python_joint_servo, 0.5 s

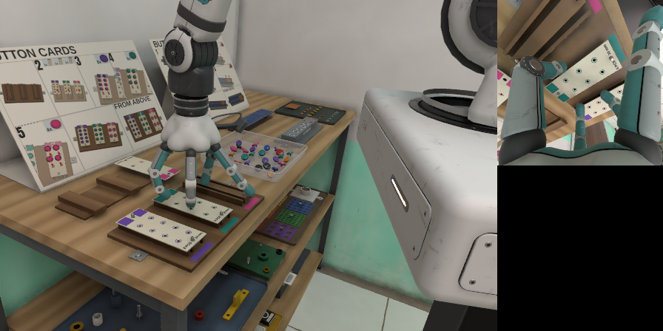R joints 27 35 123 -1 22 -96, 430 -190 60, -2 0 -100, 35 94 0, 77, tips 0 -46 146, 108 -35 133, 27 38 146, -27 38 146, -111 -36 131. Torso joints 780. Base. Camera 264 410 393, 9 -91 -41, -99 -13 8
arm.servo_j([0.474, 0.611, 2.154, -0.013, 0.392, -1.680])
arm.gripper.move(0.077)
arm.move_thumb(0.000, -0.046, 0.146)
arm.move_index(0.108, -0.035, 0.133)
arm.move_middle(0.027, 0.038, 0.146)
arm.move_ring(-0.027, 0.038, 0.146)
arm.move_little(-0.111, -0.036, 0.131)
torso.move(0.780)
base.move(0.000, 0.000, 0.000)

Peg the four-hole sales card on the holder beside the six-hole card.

arm.servo_j([0.499, 0.607, 2.119, 0.000, 0.433, -1.377])
arm.move_index(0.112, -0.036, 0.129)
arm.move_little(-0.113, -0.036, 0.129)
